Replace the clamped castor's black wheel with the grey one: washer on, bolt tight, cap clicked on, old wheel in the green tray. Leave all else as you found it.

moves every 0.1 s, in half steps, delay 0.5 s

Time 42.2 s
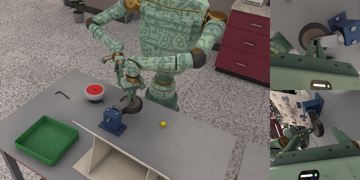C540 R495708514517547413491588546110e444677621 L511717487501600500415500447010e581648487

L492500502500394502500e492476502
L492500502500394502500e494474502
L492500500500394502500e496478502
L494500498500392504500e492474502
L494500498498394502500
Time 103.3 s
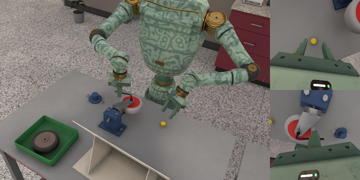C540 R496713493500600499400500502000e457665556 L557728472457587474448500586050e651666490

R568498434
R541500416
R511498404
R477498406
R447498418
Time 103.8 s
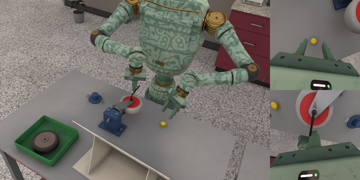C540 R519713500500600500400500502000e468664547 L557728472457587474448500585050e651666490

R420500443
R406500471
R402498503
R406498533
R426500563
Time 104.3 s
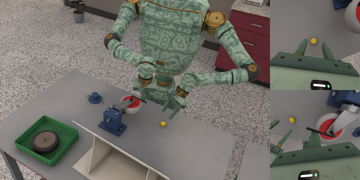C540 R523713477500600501400500502000e485661537 L557728472457587474448500585050e651666490

R449500586
R481500596
R515500598
R547500584
R572500568e498508506
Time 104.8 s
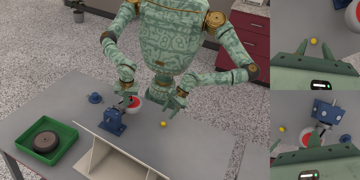C540 R499713476500600500400500502000e469662545 L557728472457587474448500586050e651666490

R592500539
R600500507
R594500475
R584500449
R560498432
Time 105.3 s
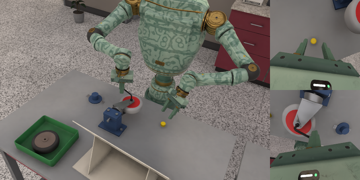C540 R501713499500600499400500503000e457665557 L557728472457587474448500586050e651666490

R535498424
R509498420
R487498418
R465498424
R446500436
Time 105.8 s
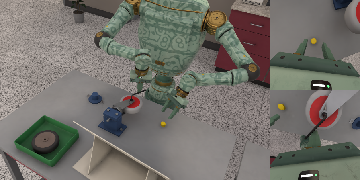C540 R525713495500600500400500502000e474664543 L557728472457587474448500585050e651666490

R428500456
R420498473
R428498490
R442500502
R444500512
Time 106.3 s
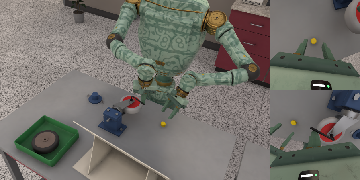C540 R522713474500600501400500502000e487661536 L557728472457587474448500585050e651666490

R442500518
R442500526
R442500532
R444500538
R448500544
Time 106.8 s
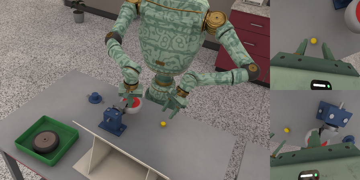C540 R507713470501600500400501502000e480660539 L557728472457587474448500585050e651666490

R450500550
R458502558
R472502564
R482504566
R488504552
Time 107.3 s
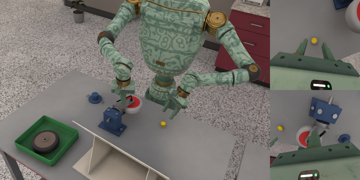C540 R499713477502600499400502502000e469663546 L558729472457587475448499585050e651666490

L500494508498500500500
hold
hold
R498504502
R498498480 L498496510
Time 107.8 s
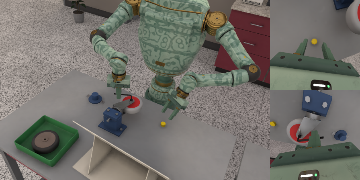C540 R493712486501600497400501503000e460664553 L557729471457587475448499586050e651666490

R502462478
R502432486
R500448496
hold
hold
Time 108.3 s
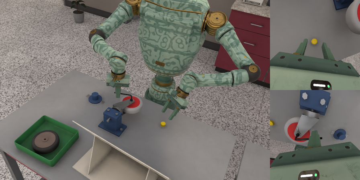C540 R492713486500600499400500503000e462664551 L556728472457587474448500586050e651666490

R500500500 L500498500
hold
hold
hold
hold
